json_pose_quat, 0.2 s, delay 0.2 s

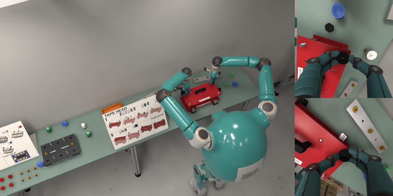R 494 -150 974, 0 0 -100, 69 -72 0, 20, tips 0 -19 144, 12 19 146, -12 18 146. L 496 93 974, 1 1 -100, 96 27 1, 20, tips 0 19 144, 12 -18 146, -12 -19 146. Base. Camera -488 721 2639, 52 -18 -83, -38 -93 -4
{"right": {"position": [0.494, -0.150, 0.974], "rotation": [0.001, 0.929, 0.371, 0.001], "gripper": 0.020, "thumb": [0.000, -0.019, 0.144], "index": [0.012, 0.019, 0.146], "middle": [-0.012, 0.018, 0.146]}, "left": {"position": [0.496, 0.093, 0.974], "rotation": [0.000, 0.606, 0.796, 0.008], "gripper": 0.020, "thumb": [0.000, 0.019, 0.144], "index": [0.012, -0.018, 0.146], "middle": [-0.012, -0.019, 0.146]}, "base": [0.000, 0.000, 0.000]}

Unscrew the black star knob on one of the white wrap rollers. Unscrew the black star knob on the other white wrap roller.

{"right": {"position": [0.494, -0.152, 0.976], "rotation": [-0.002, 0.649, 0.761, 0.002], "gripper": 0.005, "thumb": [0.000, 0.019, 0.118], "index": [0.012, -0.014, 0.129], "middle": [-0.012, -0.016, 0.128]}, "left": {"position": [0.494, 0.093, 0.975], "rotation": [0.004, 0.169, 0.986, 0.007], "gripper": 0.006, "thumb": [0.000, -0.021, 0.117], "index": [0.012, 0.016, 0.128], "middle": [-0.012, 0.016, 0.128]}}
